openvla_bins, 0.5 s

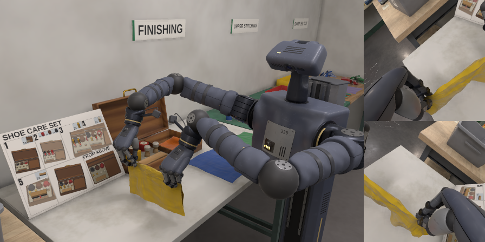R -177 152 1168, 16 90 40, -59 42 -69, 0, tips 15 40 124, 24 46 124, 6 48 125, -10 43 56, -22 41 51. L -30 201 1042, 3 86 51, 74 -36 57, 0, tips 16 -34 123, 23 -46 124, 6 -43 123, -10 -43 56, -21 -41 51. Base. Camera 680, 3 -94 -33

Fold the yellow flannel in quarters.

146 122 147 131 130 124 0 128 128 128 128 128 128 128 128 128 128 128 128 128 128 128 146 123 147 131 128 125 0 128 128 128 128 128 128 128 128 128 128 128 128 128 128 128 128 128 128
